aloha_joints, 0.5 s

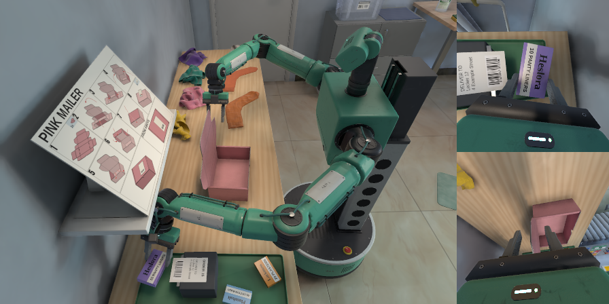R joints 107 31 -95 92 -65 71 -30, 616 -34 989, 2 42 -91, -100 2 -2, 50. L joints 93 50 -94 64 63 -85 94, 749 575 886, 19 45 -87, 97 -21 10, 60. Torso joints 495. Base. Camera 448 939 1734, 9 -71 -70, -100 -7 -5
[1.631, 0.879, -1.634, 1.111, 1.103, -1.490, 1.638, 0.55, 1.861, 0.536, -1.654, 1.604, -1.127, 1.232, -0.516, 0.46, 0.495, 0.000, 0.000, 0.000]

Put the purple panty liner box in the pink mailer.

[1.662, 0.925, -1.655, 1.222, 1.058, -1.471, 1.619, 0.53, 1.862, 0.537, -1.654, 1.606, -1.128, 1.232, -0.514, 0.46, 0.495, 0.000, 0.000, 0.000]
